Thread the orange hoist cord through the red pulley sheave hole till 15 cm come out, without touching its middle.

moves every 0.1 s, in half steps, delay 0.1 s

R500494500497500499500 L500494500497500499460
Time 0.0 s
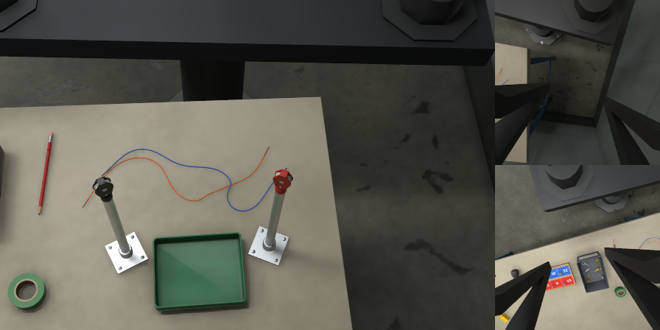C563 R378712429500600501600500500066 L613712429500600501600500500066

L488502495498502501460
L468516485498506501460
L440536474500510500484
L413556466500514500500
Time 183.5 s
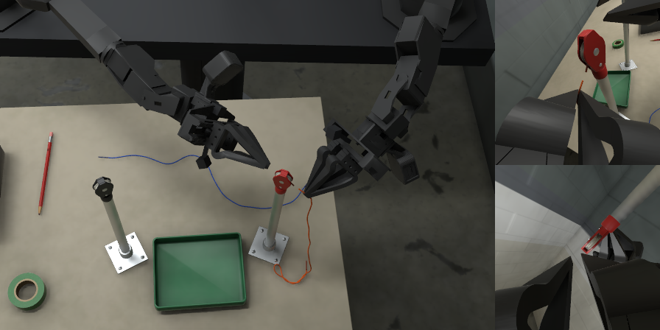C563 R518717357580484442547577543012 L535733348435546439473560575001

hold
hold
hold
hold
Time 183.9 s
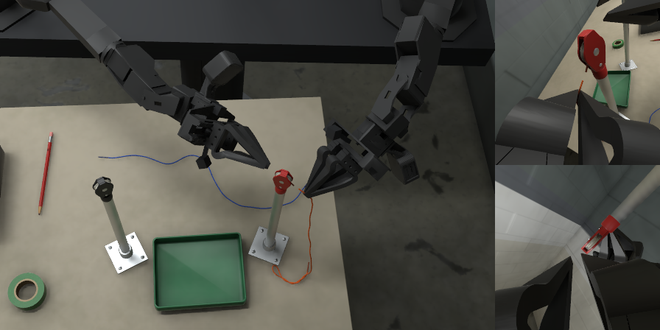C563 R518717357580484442547577543012 L535733348435546439473560575001

hold
hold
hold
hold
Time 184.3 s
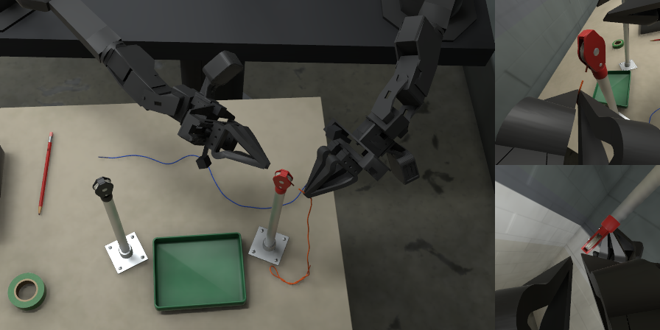C563 R518717357580484442547577543012 L535733348435546439473560575001

hold
hold
hold
hold
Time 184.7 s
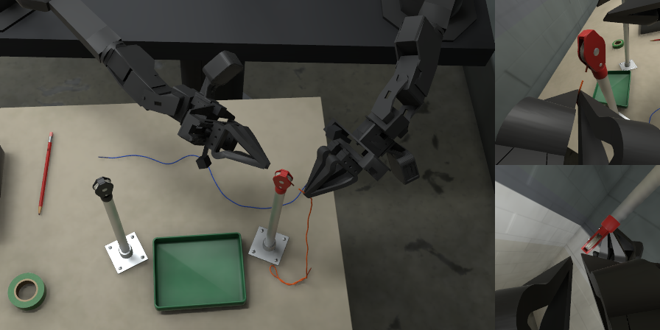C563 R518717357580484442547577543012 L535733348435546439473560575001

hold
hold
hold
hold
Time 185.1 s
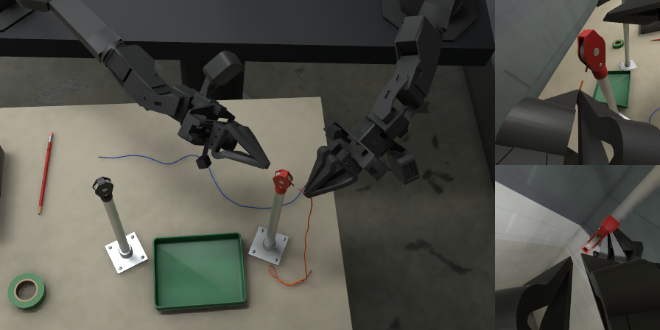C563 R518717357580484442547577543012 L535733348435546439473560575001

hold
hold
hold
hold
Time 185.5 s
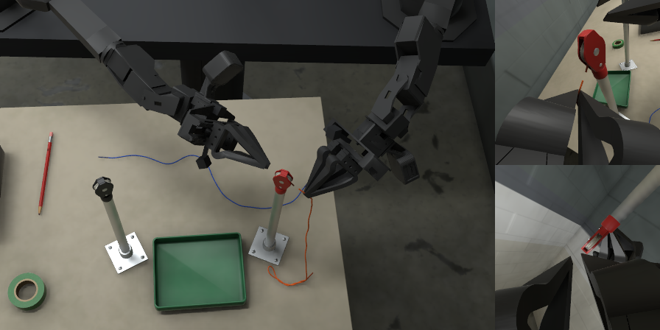C563 R518717357580484442547577543012 L535733348435546439473560575001

hold
hold
hold
hold
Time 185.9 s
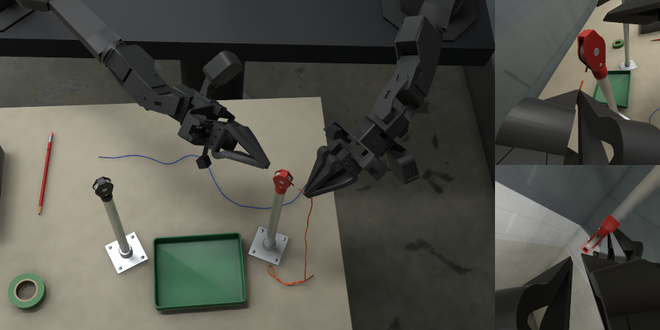C563 R518717357580484442547577543012 L535733348435546439473560575001

hold
hold
hold
hold
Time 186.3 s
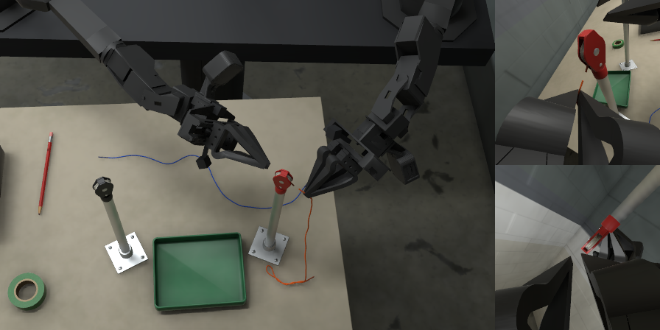C563 R518717357580484442547577543012 L535733348435546439473560575001

hold
hold
hold
hold
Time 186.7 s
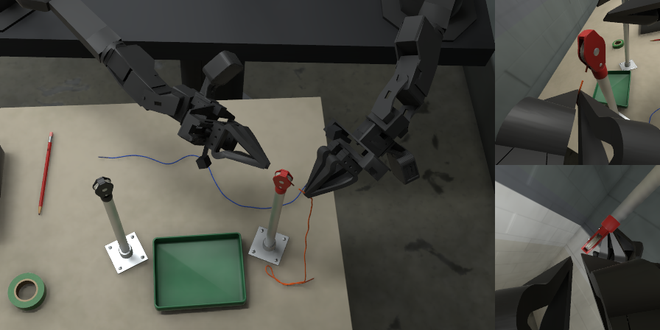C563 R518717357580484442547577543012 L535732348435546439473560575001

hold
hold
hold
hold
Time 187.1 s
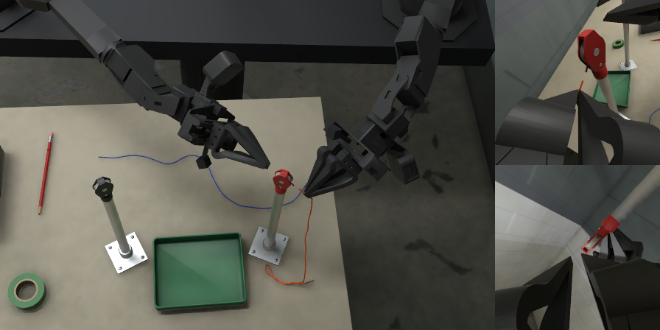C563 R518717357580484442547577543012 L535732348435546439473560575001

hold
hold
hold
hold
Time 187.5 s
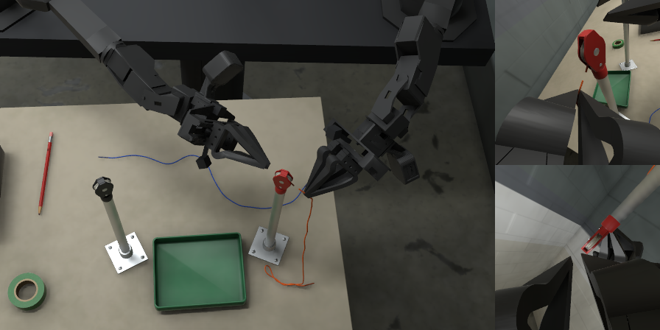C563 R518717357580484442547577543012 L535732348435546439473560575001

hold
hold
hold
hold
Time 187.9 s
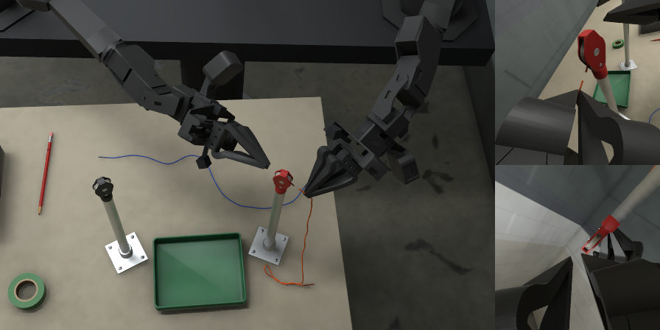C563 R518717357580484442547577543012 L535732348435546439473560575001

hold
hold
hold
hold
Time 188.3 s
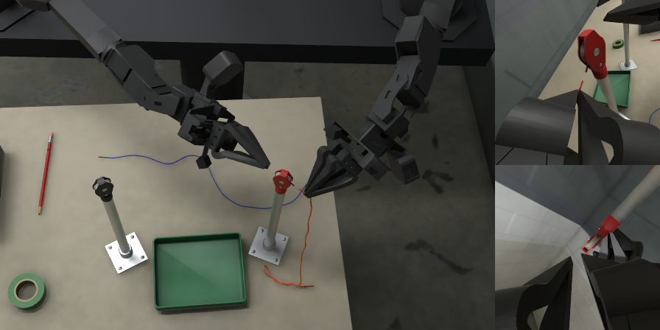C563 R518717357580484442547577543012 L535732348435546439473560575001

hold
hold
hold
hold
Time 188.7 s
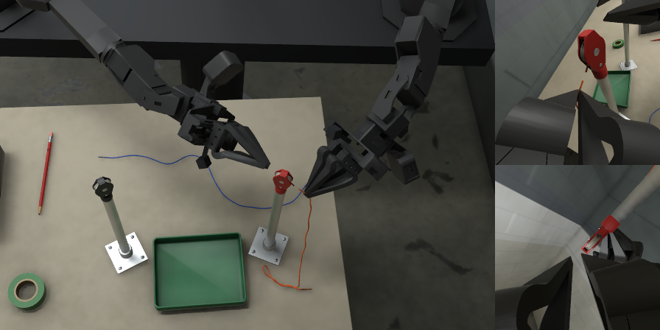C563 R518717357580484442547577543012 L535732348435546439473560575001

hold
hold
hold
hold
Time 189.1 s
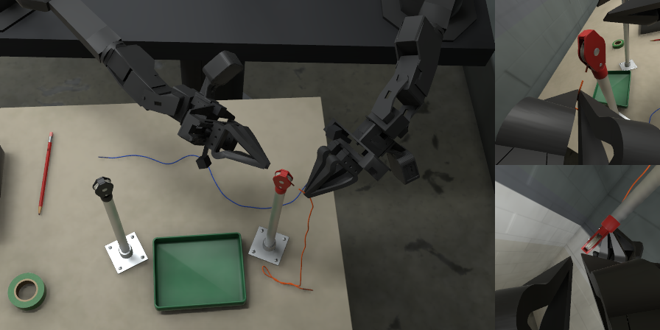C563 R518717357580484442547577543012 L535732348435546439473560575001

R493460504
R487460497495502494500
R478460487
R465462475495506494500
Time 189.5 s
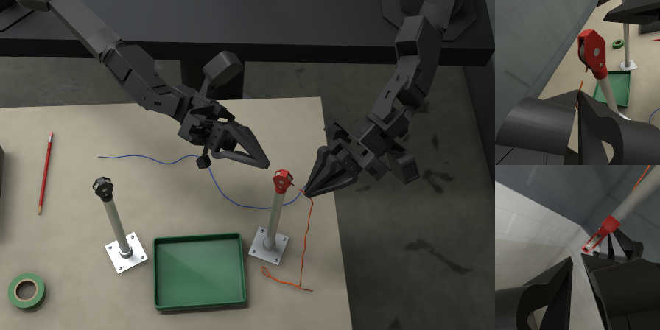C563 R518716357580484442547577543012 L535732348435546439473560575001

R455462465497508495500
R453464461495510496500
R459466467497508495500
R469466478
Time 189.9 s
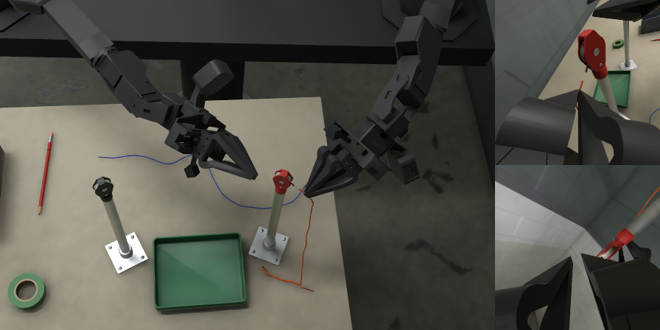C563 R512716351577483438549577540012 L535732348435546439473560575001

R480466488497504495500
hold
hold
R495466503
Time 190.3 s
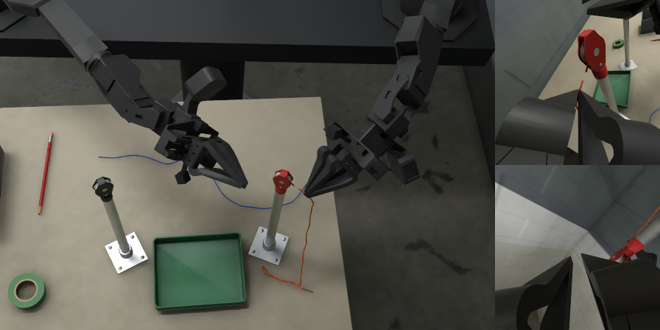C563 R510716349576483437550577540012 L535732348435546439473560575001

hold
hold
hold
hold
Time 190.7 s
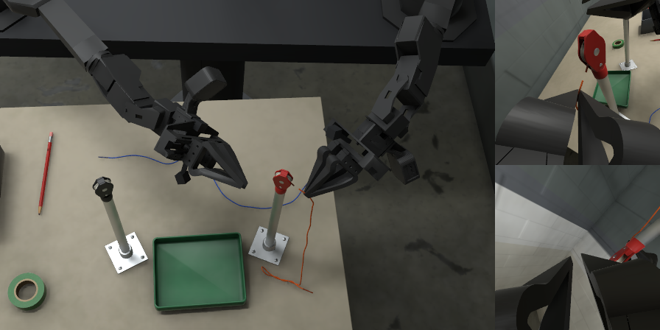C563 R510716349576483437550577540012 L535732348435546439473560575001

hold
hold
hold
hold
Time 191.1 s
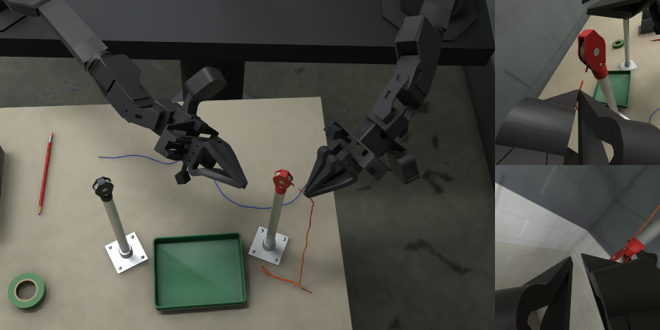C563 R510716349576483437550577540012 L535732348435546439473560575001

hold
hold
hold
hold
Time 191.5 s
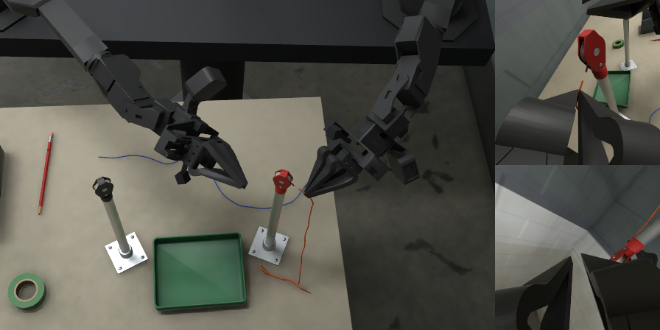C563 R510716349576483437550577540012 L535732348435546439473560575001

hold
R489458519497500499500
R482452536501498502500
R461450569508498507500
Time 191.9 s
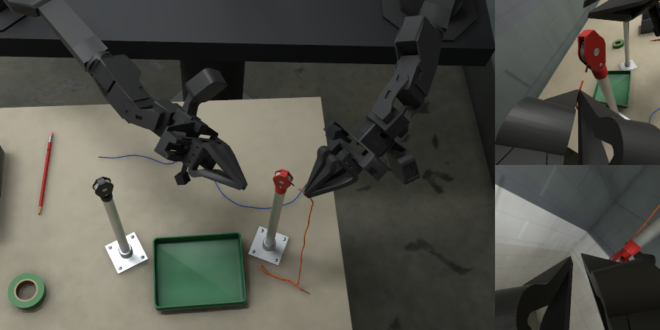C563 R510720349576487436548577542012 L535732348435546439473560575001

R443438599511496508500
R435446607511496508500
R443458596510496506500
R456466572506496504500
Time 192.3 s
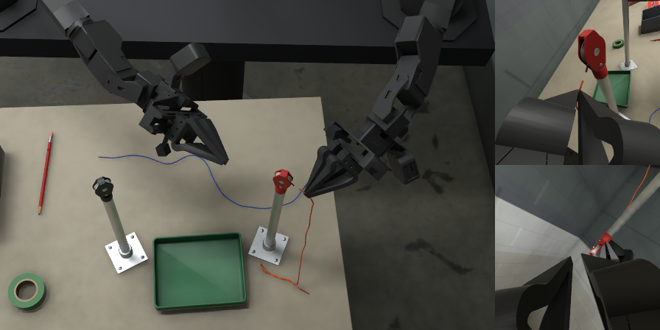C563 R502719363578499437541577549012 L535732348435546439473560575001

R467464550503498501500
R479458533
R487452522
hold
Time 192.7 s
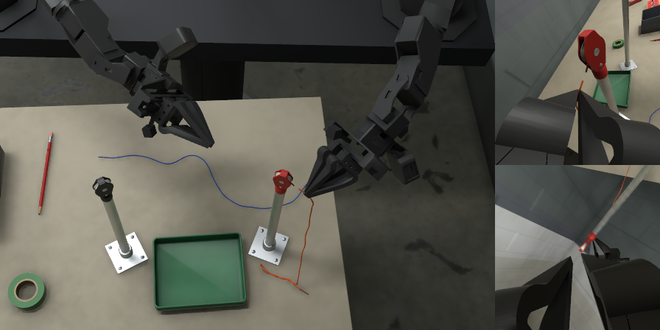C563 R498721368578504437538576553012 L535732348435546439473560575001

hold
hold
hold
hold
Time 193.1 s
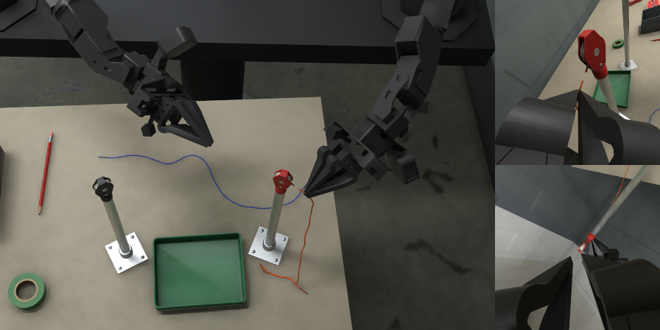C563 R498722368578504437538576553012 L535732348435546439473560575001

hold
hold
hold
hold
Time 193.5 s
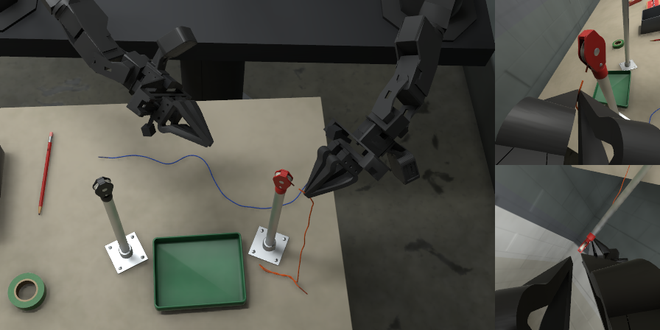C563 R498722368578504437538576553012 L535732348435546439473560575001

hold
hold
hold
hold
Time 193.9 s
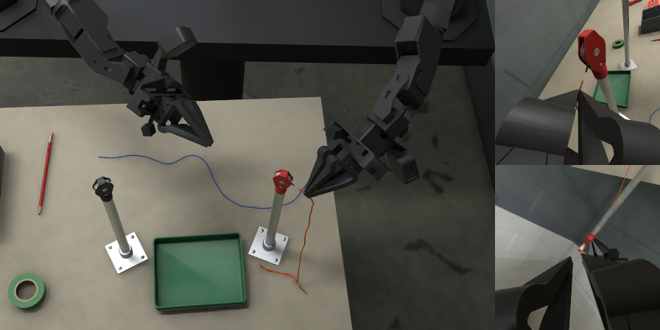C563 R498722368578504437538576553012 L535732348435546439473560575001

hold
hold
L526476489496496500500
L529478487
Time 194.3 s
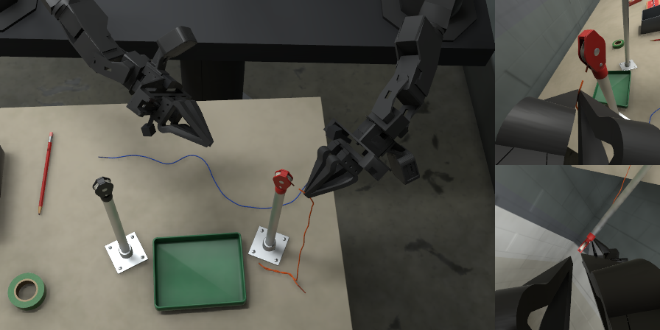C563 R498722368578504437538576553012 L535732348435546439473560575001

hold
hold
hold
hold
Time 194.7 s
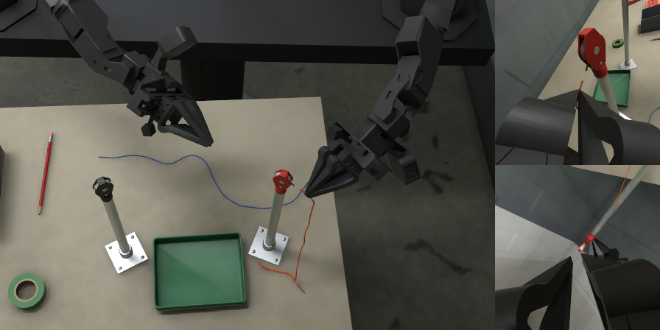C563 R498722368578504437538576553012 L535733348435546440473560575001

hold
hold
hold
hold
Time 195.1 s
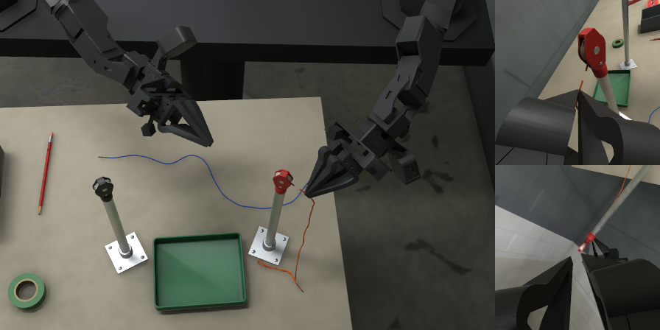C563 R498722368578504437538576553012 L535733348435546440473560575001

hold
hold
hold
hold
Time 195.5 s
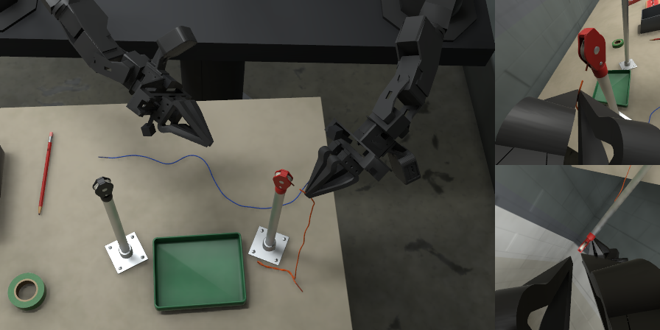C563 R498722368578504437538576553012 L535733348435546440473560575001

hold
hold
hold
hold
